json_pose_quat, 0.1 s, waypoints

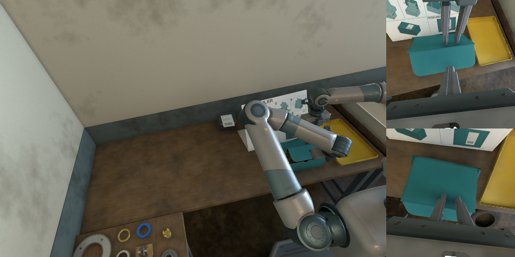R 536 -77 179, -16 0 -99, 2 -100 0, 28. L 427 -49 194, 46 -22 -86, -8 -98 20, 0. Base. Camera -129 569 1101, 71 -4 -71, -17 -98 -11
{"right": {"position": [0.536, -0.077, 0.179], "rotation": [0.001, -0.997, -0.011, 0.078], "gripper": 0.028}, "left": {"position": [0.427, -0.049, 0.194], "rotation": [0.108, 0.964, -0.016, 0.241], "gripper": 0.000}, "base": [0.000, 0.000, 0.000]}

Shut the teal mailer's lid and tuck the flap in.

{"right": {"position": [0.536, -0.077, 0.178], "rotation": [0.001, -0.997, -0.012, 0.077]}, "left": {"position": [0.427, -0.049, 0.193], "rotation": [0.114, 0.964, -0.019, 0.238], "gripper": 0.002}, "base": [0.000, -0.001, 0.000]}
